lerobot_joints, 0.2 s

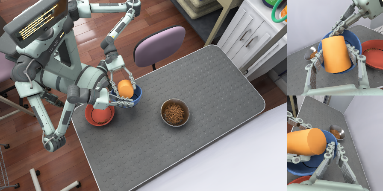R joints 46 40 -18 131 -130 90 7, 581 -153 1002, 79 35 -51, 54 -79 29, 5. L joints 80 37 -76 131 32 -56 52, 534 -89 980, 67 -67 -34, -74 -66 -15, 72. Torso joints 283. Camera 734 -391 1779, -13 35 -93, 93 37 1
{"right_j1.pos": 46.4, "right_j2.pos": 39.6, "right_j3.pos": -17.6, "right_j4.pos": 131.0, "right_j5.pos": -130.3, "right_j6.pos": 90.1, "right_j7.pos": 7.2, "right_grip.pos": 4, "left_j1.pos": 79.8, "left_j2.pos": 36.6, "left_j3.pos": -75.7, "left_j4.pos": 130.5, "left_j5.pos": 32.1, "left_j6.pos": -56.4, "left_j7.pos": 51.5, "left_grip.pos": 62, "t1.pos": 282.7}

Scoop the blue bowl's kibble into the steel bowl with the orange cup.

{"right_j1.pos": 45.0, "right_j2.pos": 39.6, "right_j3.pos": -15.6, "right_j4.pos": 129.9, "right_j5.pos": -128.1, "right_j6.pos": 89.2, "right_j7.pos": 7.7, "right_grip.pos": 0, "left_j1.pos": 86.8, "left_j2.pos": 33.6, "left_j3.pos": -76.8, "left_j4.pos": 126.8, "left_j5.pos": 45.7, "left_j6.pos": -61.5, "left_j7.pos": 46.1, "left_grip.pos": 54, "t1.pos": 282.7}
